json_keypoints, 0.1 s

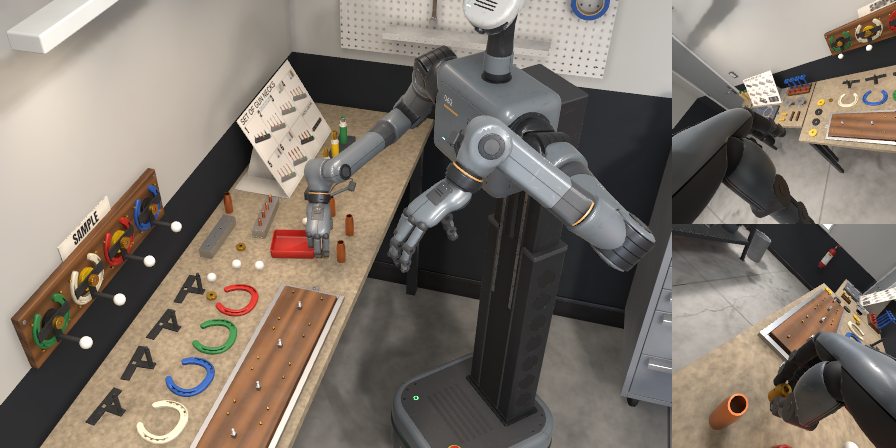R 403 -227 928, -1 1 -100, 56 83 0, 10, tips 17 33 123, 25 61 125, 6 58 124, -13 41 58. L 473 381 1430, 0 0 -100, -100 0 0, 96, tips 17 13 122, 29 -106 123, 6 -107 125, -18 -107 121. Base. Camera 1051 1258 2318, -33 -71 -63, -90 44 -3
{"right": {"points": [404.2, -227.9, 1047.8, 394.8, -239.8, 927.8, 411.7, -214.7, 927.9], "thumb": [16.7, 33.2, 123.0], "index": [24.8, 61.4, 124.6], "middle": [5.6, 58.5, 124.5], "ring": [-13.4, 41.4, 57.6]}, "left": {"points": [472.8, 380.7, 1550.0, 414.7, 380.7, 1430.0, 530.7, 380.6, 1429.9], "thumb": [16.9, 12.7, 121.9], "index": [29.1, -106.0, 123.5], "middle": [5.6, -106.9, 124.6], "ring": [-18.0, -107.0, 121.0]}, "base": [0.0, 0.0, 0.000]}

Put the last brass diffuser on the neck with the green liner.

{"right": {"points": [394.3, -251.6, 1077.8, 386.8, -258.1, 957.8, 400.4, -243.5, 957.8], "thumb": [18.0, 46.5, 118.5], "index": [23.9, 53.8, 122.3], "middle": [5.6, 51.1, 121.4], "ring": [-13.3, 41.6, 57.1]}, "left": {"points": [472.3, 380.5, 1550.2, 414.3, 380.5, 1430.2, 530.3, 380.5, 1430.2]}}
